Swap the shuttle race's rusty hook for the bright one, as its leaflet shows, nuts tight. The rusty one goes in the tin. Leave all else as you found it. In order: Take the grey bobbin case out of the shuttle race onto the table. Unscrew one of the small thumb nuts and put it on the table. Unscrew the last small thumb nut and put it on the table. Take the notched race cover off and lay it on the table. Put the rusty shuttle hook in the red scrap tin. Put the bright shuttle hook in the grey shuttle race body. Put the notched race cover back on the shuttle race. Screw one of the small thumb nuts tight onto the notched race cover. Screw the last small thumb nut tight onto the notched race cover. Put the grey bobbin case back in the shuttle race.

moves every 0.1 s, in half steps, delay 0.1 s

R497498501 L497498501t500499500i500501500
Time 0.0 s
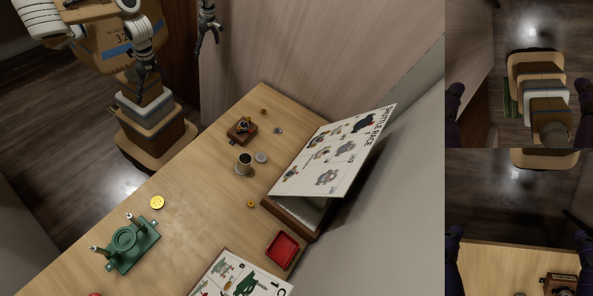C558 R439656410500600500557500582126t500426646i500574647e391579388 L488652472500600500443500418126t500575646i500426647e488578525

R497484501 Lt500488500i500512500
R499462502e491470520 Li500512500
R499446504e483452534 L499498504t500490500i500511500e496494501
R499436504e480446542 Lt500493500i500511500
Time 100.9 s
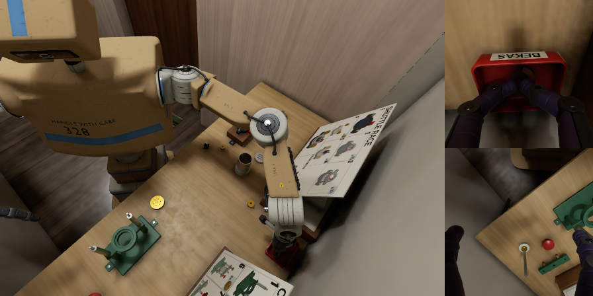C558 R378637278500600500599500516126t500426646i500574647e333565311 L560701277520597488563497577002t500509646i500490647e534613335

Lt500505500i500495500
hold
Lt500503500
hold
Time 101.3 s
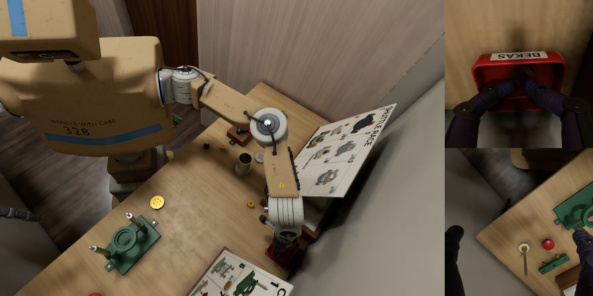C558 R378637278500600500599500516126t500426646i500574647e333565311 L560701277520597488563497577011t500514646i500486647e534613335

Lt500501500
L497490503
L497482503
L499468504
L492454504
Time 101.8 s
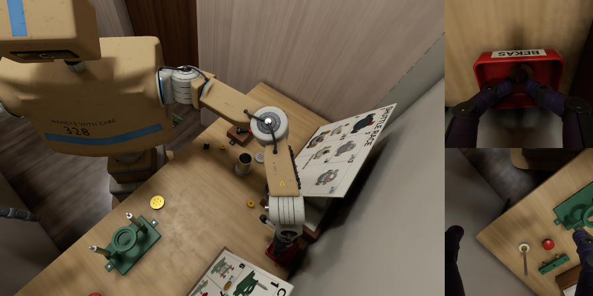C558 R378638278500600500599500516126t500426646i500574647e333565311 L560699277520597488563497577013t500515646i500486647e534613336

L463444508501500503500
L432440511504500506500
L411442516507500509500e490462498
L399444519507500509500e483454494
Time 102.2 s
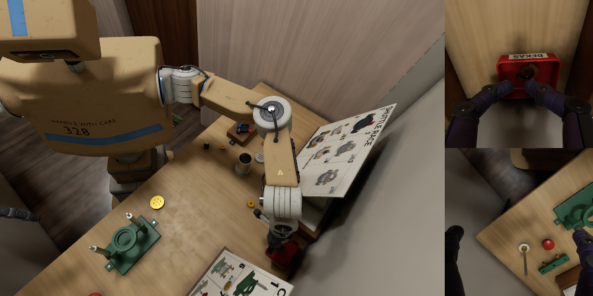C558 R378637278500600500599500516126t500426646i500574647e333564311 L547686279516598490563498577013t500515646i500486647e534604338

L395446519507500511500e479450494
L395448519507500511500e474452490
L396446517507500511500e464444487
L395446519509500510500e462446488
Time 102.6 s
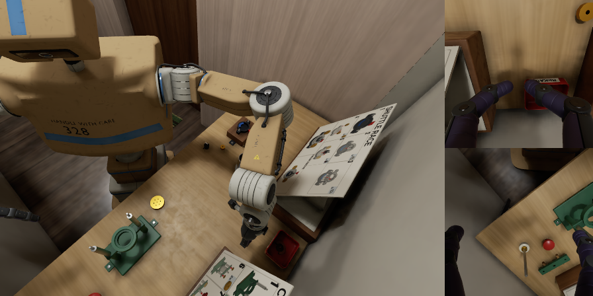C558 R378637278500600500599500516126t500426646i500574647e333564311 L528677282511599493564499577013t500515646i500486647e532596338

L394448521509500510500e460450487
L399450519507500511500e459454489
L415456516507500511500e463464491
L434466512507500511500e467470492
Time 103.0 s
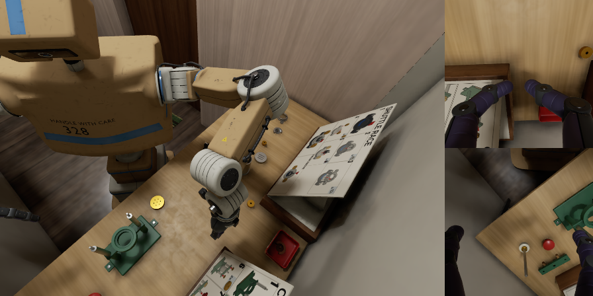C558 R378638278500600500599500516126t500426646i500574647e333564311 L507666286504600497564499577013t500515646i500486647e524585337

L461480507e477480494
L485492505503500503500
hold
hold
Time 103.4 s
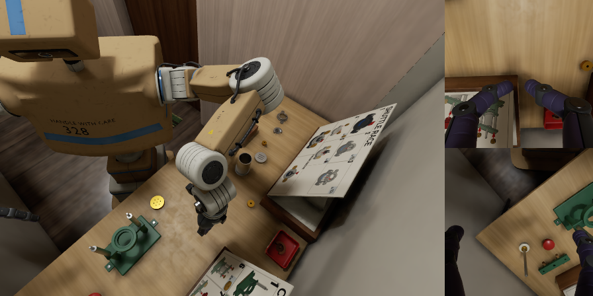C558 R378638278500600500599500516126t500426646i500574647e333564311 L500663287500600500564500577013t500515646i500486647e519580337

hold
hold
B499501503
B494505512
B488511525
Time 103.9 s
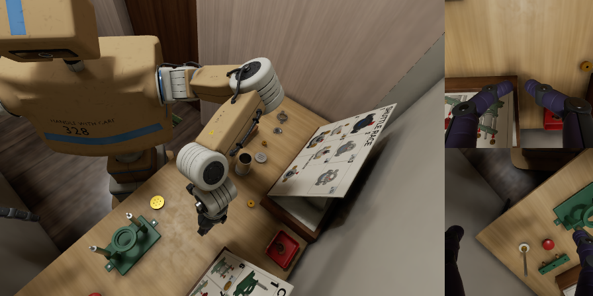C558 R379638278500600500599500517126t500426646i500574647e334564311 L501663288500600500563500578013t500515646i500486647e521580340

B481516538
B475521549
B470524558
B465527568
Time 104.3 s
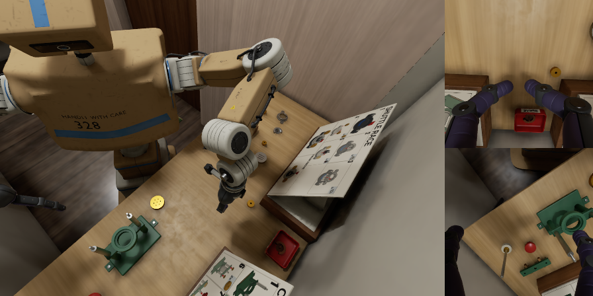C558 R394637284500600500596500527126t500426646i500574647e345564312 L514663306500600500555500584013t500515646i500486647e528580358

B463529573
B461531576
L499498502 B461531576
B463530573
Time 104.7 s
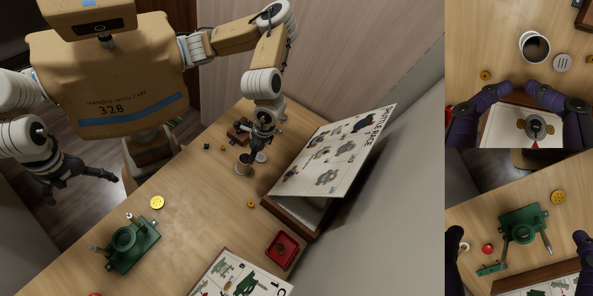C558 R426637305499600500587500549126t500426646i500574647e375564321 L538663355500600500533500594013t500515646i500486647e539580415

B465528568
B468526562
B475521550
B479517541
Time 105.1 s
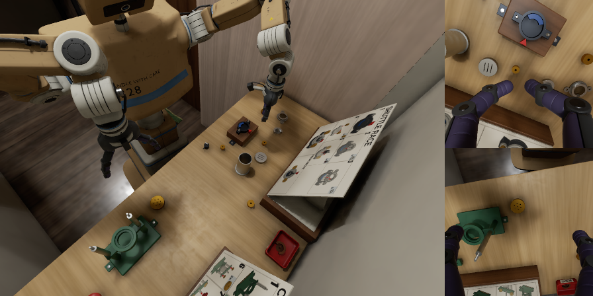C558 R448637327499600500576500566126t500426646i500574647e394564331 L548663398500600500514500599013t500515646i500486647e538580454

B486511528
B493507515
hold
hold
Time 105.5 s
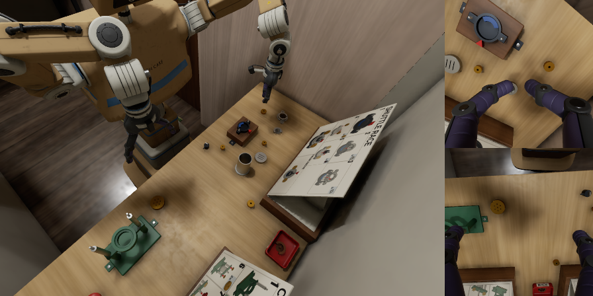C558 R455637335500600500571500571126t500426646i500574647e399564335 L549663413500600500507500600013t500515646i500486647e536580465

hold
hold
hold
hold
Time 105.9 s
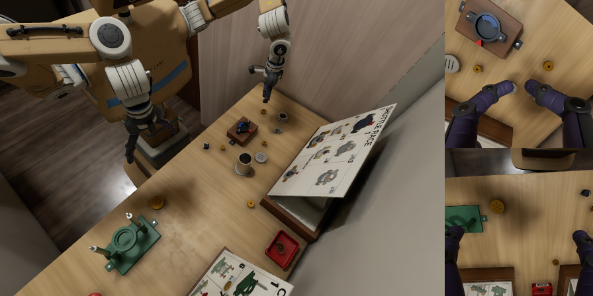C558 R455638335500600500571500571126t500426646i500574647e399564335 L549663413500600500507500600013t500515646i500486647e536580465

hold
L501500498
L508506496
L528522487500496500500
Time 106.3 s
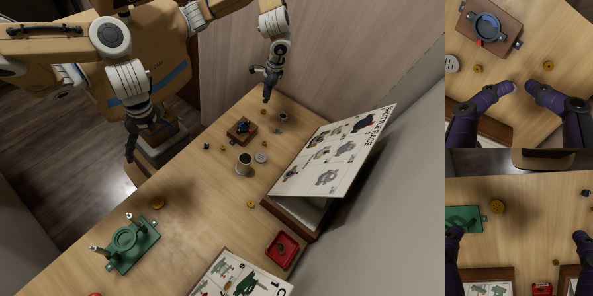C558 R455638335500600500571500571126t500426646i500574647e399564335 L550663413500600500507500600013t500515646i500486647e536581464

L549538476500494500500
L566554465498492499500
L574564461499492497500
L570574466499492497500
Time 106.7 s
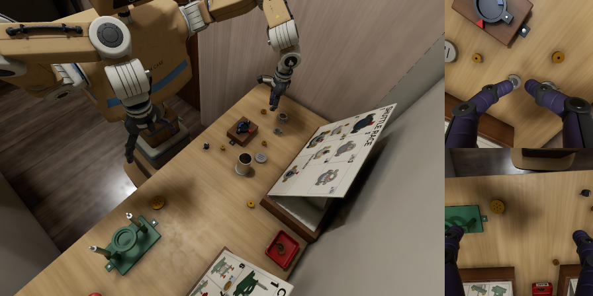C558 R455638335500600500571500571126t500426646i500574647e399564335 L562673407499600500502500600013t500515646i500486647e538590452

L557580472499492497500e506586436
L533572485499492497500e507578458
L515560495499492497500
L503534499
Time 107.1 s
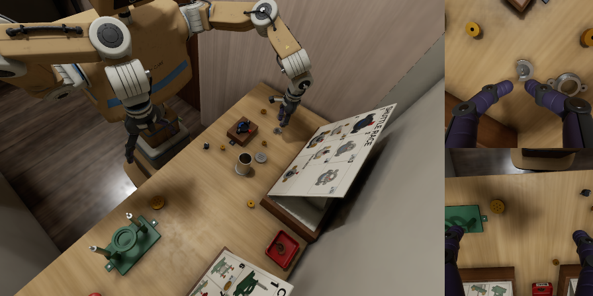C558 R455637335500600500571500571126t500426646i500574647e399564335 L572690402499600501496499600013t500515646i500486647e539605443

hold
hold
L497496501
hold
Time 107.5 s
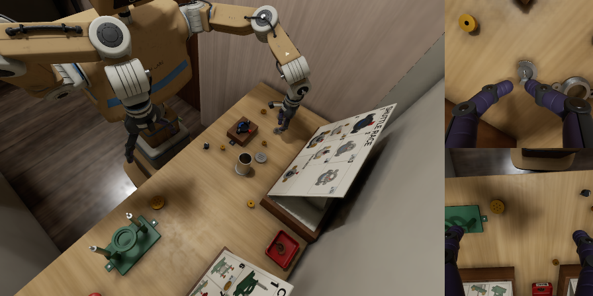C558 R455637335500600500571500571126t500426646i500574647e399564335 L573693401500600500495500600013t500515646i500486647e540605443

L497502503
L500524511
L502544518
L502540513
L500524506
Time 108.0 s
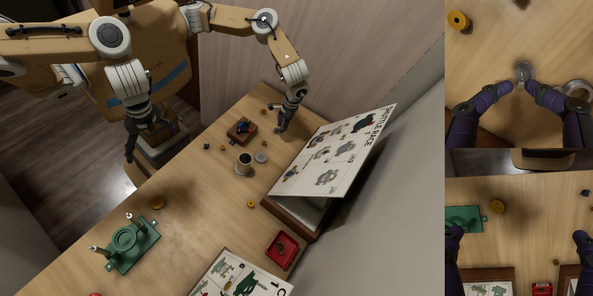C558 R455638335500600500571500571126t500426646i500574647e399564335 L574698403500600500495500600013t500515646i500486647e541608444

L497514501
L495512502
hold
Lt500501501
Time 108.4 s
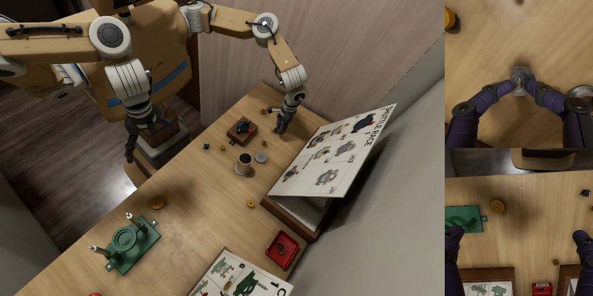C558 R455637335500600500571500571126t500426646i500574647e399564335 L574703404500600500495500600012t500514645i500486647e541611444

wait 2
Lt500496501i500505500
hold
Lt500495500i500505500
Lt500495500i500506500
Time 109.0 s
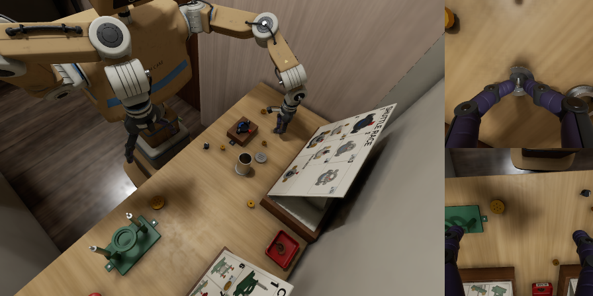C558 R455638335500600500571500571126t500426646i500574647e399564335 L574702404500600500495500600007t500512646i500489647e541611444

Lt500495500i500501500
Lt500499499i500504498
Lt500496497i500510495
Lt500492496i500516492
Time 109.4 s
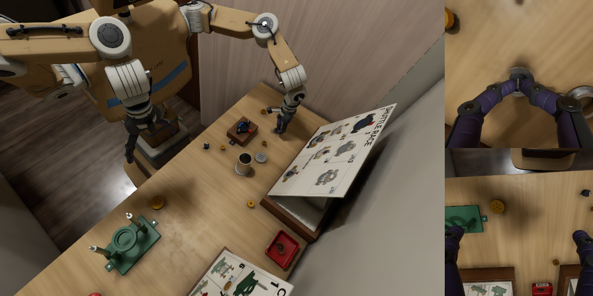C558 R455638335500600500571500571126t500426646i500574647e399564335 L574703404500600500495500600002t500508646i500490647e541612444

L497494501t500490496i500517492
L497484501t500492497i500514494
L495464502501524498500t500496498i500509497e498490499
L493446502500564500500t500497498i500507497e496478499
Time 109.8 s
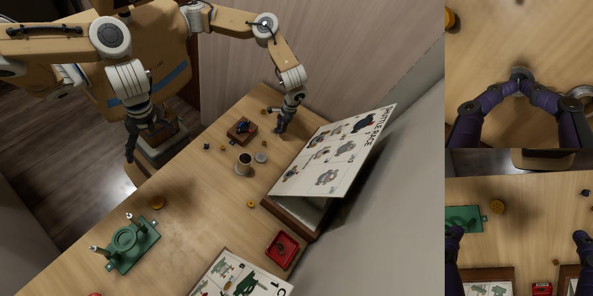C558 R455637335500600500571500571126t500426646i500574647e399564335 L574701404500600500497500600000t500508646i500492646e541610445

L485428501500592500500t500496498i500508497
L471412498500604500500t500494498i500509496
L448422496500602500500t500493497i500511495
L422446491502600501500t500492496i500513494
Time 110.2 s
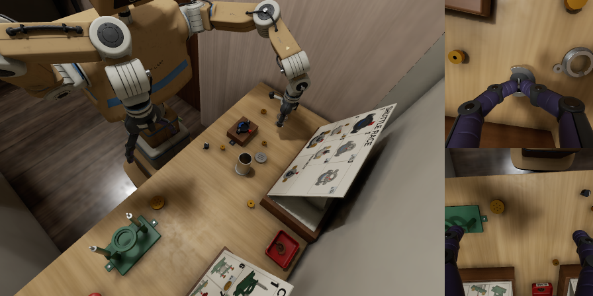C558 R455637335500600500571500571126t500426646i500574647e399564335 L570686403500600499561500580001t500509646i500492647e540597449

L404468488502604501500t500491496i500514493
L398486488500602500500t500490496i500516493
L394496487500602500500
L394500487502604501500
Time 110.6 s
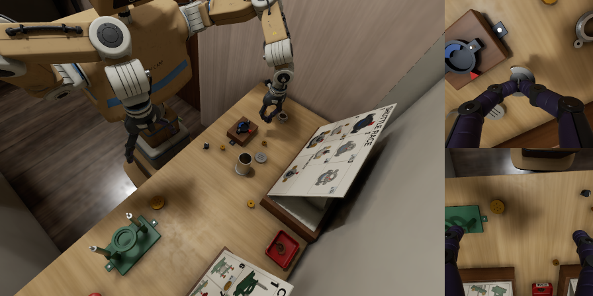C558 R455638335499600500571500571126t500426646i500574647e399564335 L550680400501600499599499514000t500508645i500492646e538589451

L409504488501602503500
L425514490501604503500
L451516495499578502500
L478512501499536502500
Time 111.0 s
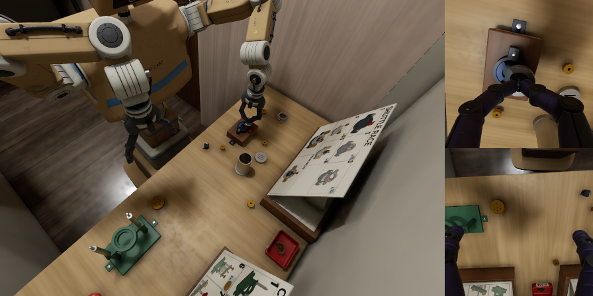C558 R455638335500600500571500571126t500426646i500574647e399564335 L533682398501600500586500448000t500508646i500492647e535587448

L495506502t500492496i500513493
Lt500496498i500508496
Lt500497498i500507497
L498496499500500500500
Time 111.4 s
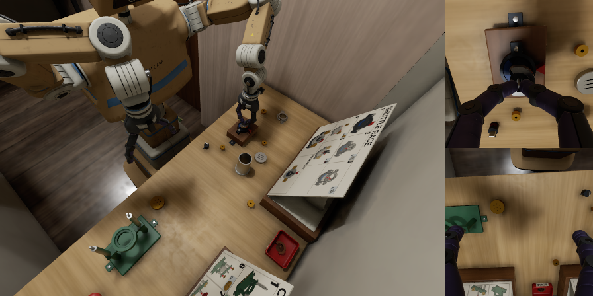C558 R455638335500600500571500571126t500426646i500574647e399564335 L531684398500600500576500435000t500509646i500492646e535588447

hold
L497498501
hold
hold
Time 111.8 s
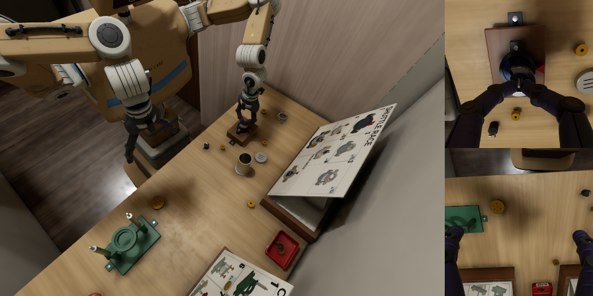C558 R455638335500600500571500571126t500426646i500574647e399564335 L531684398500600500576500435001t500509645i500492646e535588447

L498498506
hold
L499498504
hold
hold
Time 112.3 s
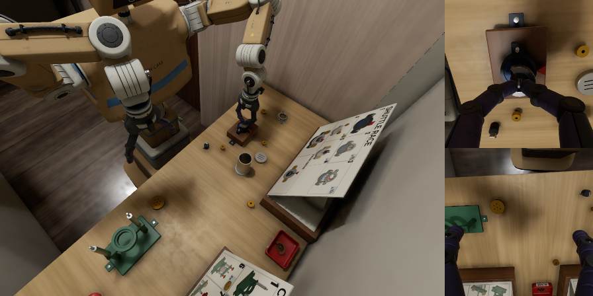C558 R455638335500600500571500571126t500426646i500574647e399564335 L531684398500600500576500435001t500509645i500492646e535588447

L501512504
L502526507500498500500e514532497
L501524504e514532497
L501514504
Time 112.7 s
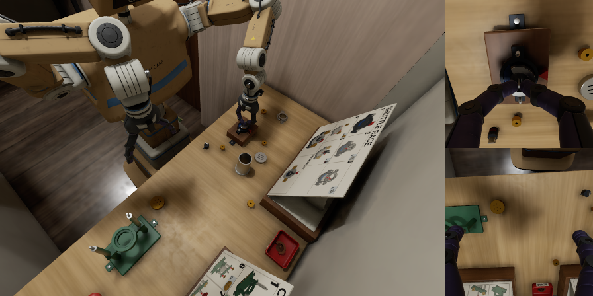C558 R455638335500600500571500571126t500426646i500574647e399564335 L531688399499600500577501436001t500509645i500492646e537591447

L497508501
L497506501
L499508502
L499508502t500495498i500508496
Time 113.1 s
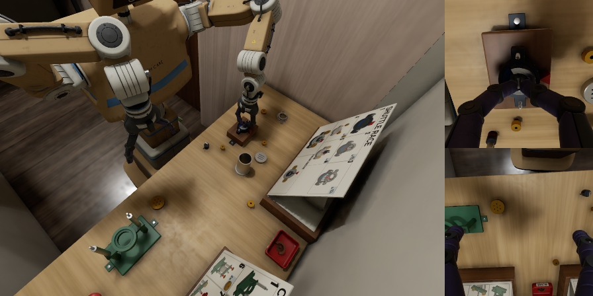C558 R455638335500600500571500571126t500426646i500574647e399564335 L531691399499600500577500436001t500509645i500491647e538594447

Lt500494498i500510495
L501504504t500494498i500512495
Lt500493497i500514494
Lt500492497i500516493
L501500504
L501484504
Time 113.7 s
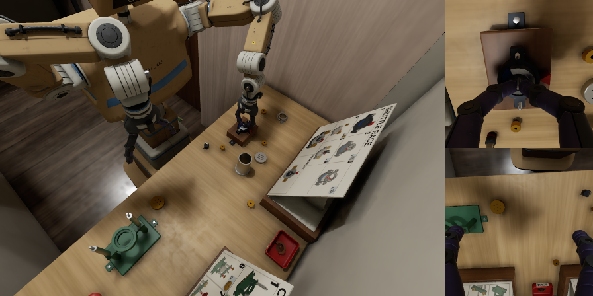C558 R455638335500600500571500571126t500426646i500574647e399564335 L531691399500600500577500436000t500508645i500491646e538594447

L501470504
L499474504t500491496
Lt500494498i500511496
Lt500497499i500506498
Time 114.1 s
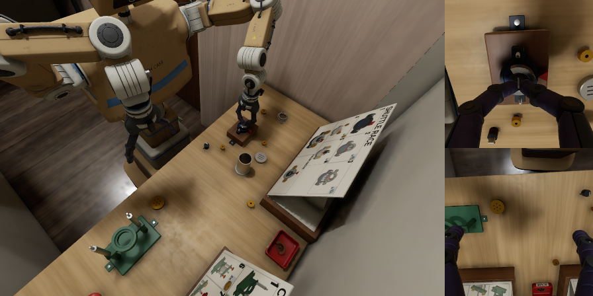C558 R455638335500600500571500571126t500426646i500574647e399564335 L531687399500600500577500436000t500508645i500492646e537592448

hold
Lt500496498i500507497
hold
L497500501
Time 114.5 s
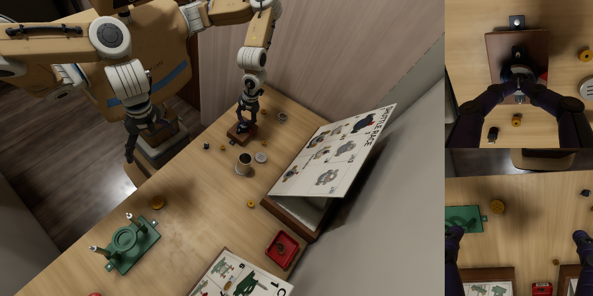C558 R455638335500600500571500571126t500426646i500574647e399564335 L531687399500600500577500436001t500509646i500491647e537592448

L496504499501498498500
L496508499
L497508501
L499508502
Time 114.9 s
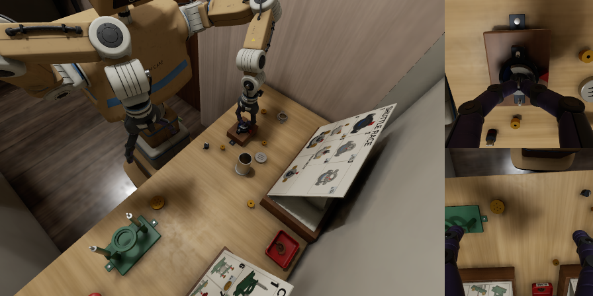C558 R455638335500600500571500571126t500426646i500574647e399564335 L531689399500600500577500436001t500509646i500491647e537593447

L499508502
L497508501
L497508501
L499506502t500496499i500509496
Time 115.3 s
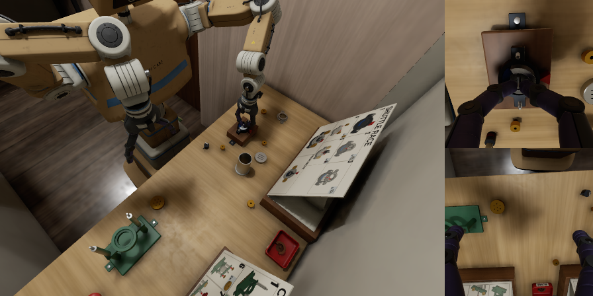C558 R455637335500600500571500571126t500426646i500574647e399564335 L531691399500600500577500436000t500508645i500491647e537594446

Lt500495498i500511495
Lt500495498i500509496
Li500508497
Lt500496498i500507497
Lt500498499i500504498
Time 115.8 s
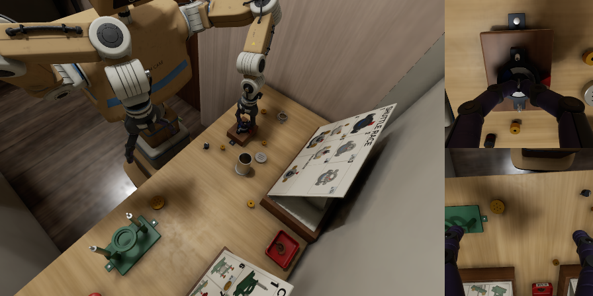C558 R455638335500600500571500571126t500426646i500574647e399564335 L531692399500600500577500436001t500509645i500492646e538595446

Lt500499500i500501500
Lt500502500i500498500
Lt500504500i500496500
Lt500505500i500495500
hold
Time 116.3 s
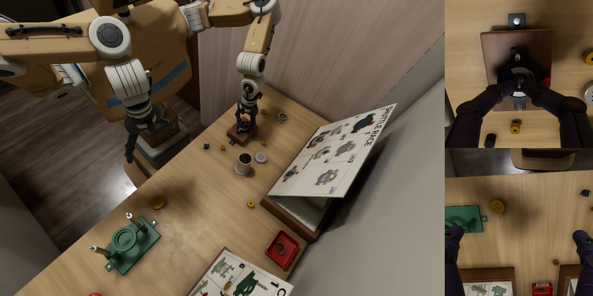C558 R455638335500600500571500571126t500426646i500574647e399564335 L531692399500600500577500436004t500511645i500490646e538594446

Lt500504501i500495501
Lt500504501
L497486501t500505501i500495501
L497462501i500495501
L499458502t500502501
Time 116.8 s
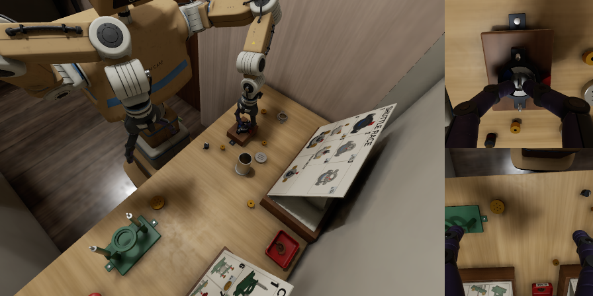C558 R455638335500600500571500571126t500426646i500574647e399564335 L531690399500600500577500436013t500515645i500486646e537592447

L497474501t500499500i500500501
L497492501t500499500i500501500
hold
hold
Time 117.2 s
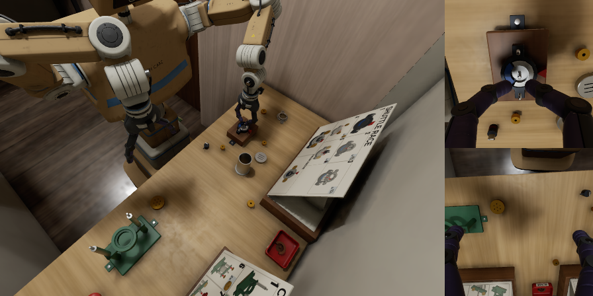C558 R455638335500600500571500571126t500426646i500574647e399564335 L531685399500600500577500436014t500515646i500485647e537591448

L520486514500506500500t500512501i500488500
L548474526500512500500t500521501i500479500
L575480540500512500500t500518500
L594490552500512500500e521512548
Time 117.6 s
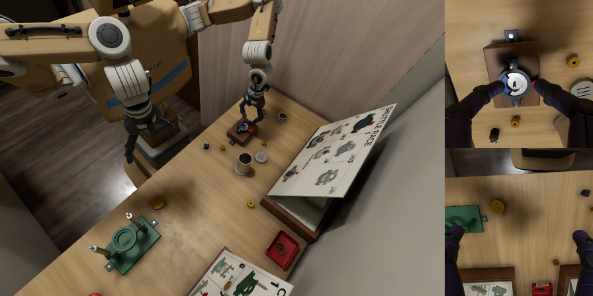C558 R455638335500600500571500571126t500426646i500574647e399564335 L541682404500600500573500431048t500533647i500469647e539589454

L605496556500514500500
L605498556500514500500i500499500e519522537
L605498556499514497500
L601502556501514498500
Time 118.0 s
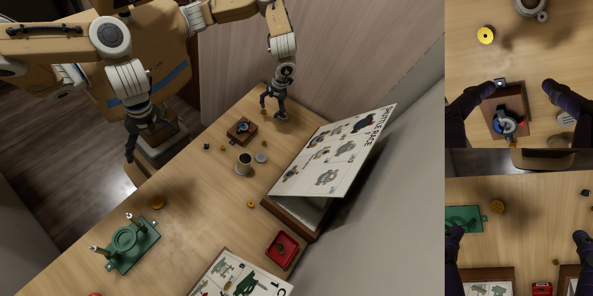C558 R455637335500600500571500571126t500426646i500574647e399564335 L562682414499600500566500425055t500536646i500464647e542593462

L594518552501514498500e510532495
L584538544501514496500e515552488
L553552530501514496500e514556486
L523554513501514498500e510548489
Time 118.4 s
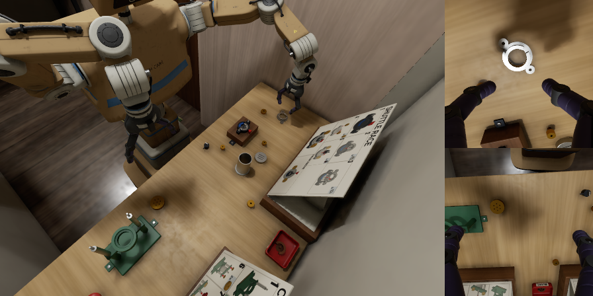C558 R455637335500600500571500571126t500426646i500574647e399564335 L581688425499600500558501419055t500536646i500465647e545600463

L505534504
hold
hold
hold
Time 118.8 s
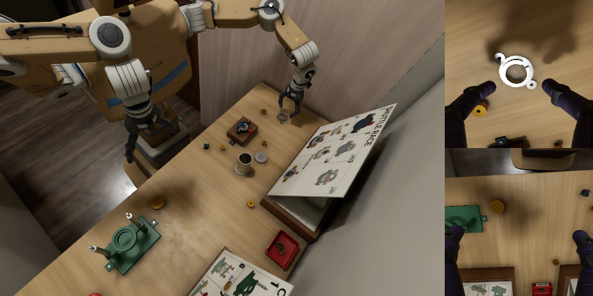C558 R455637335500600500571500571126t500426646i500574647e399564335 L583694425499600500554500416055t500536646i500465647e546606462

hold
hold
L496496499
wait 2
L496496501
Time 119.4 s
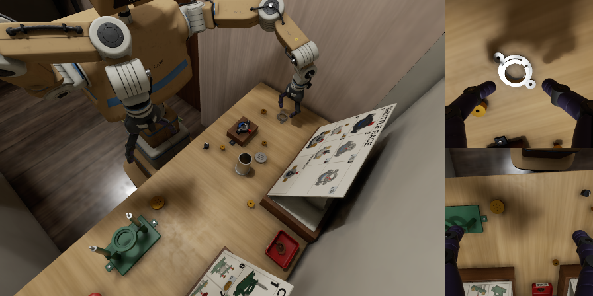C558 R455638335500600500571500571126t500426646i500574647e399564335 L583694425500600500554500416055t500536646i500465647e546606462

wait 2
L492524505498498499500
L490548509e506538507
L493542508500498500500e506540500
L495522502e503520492
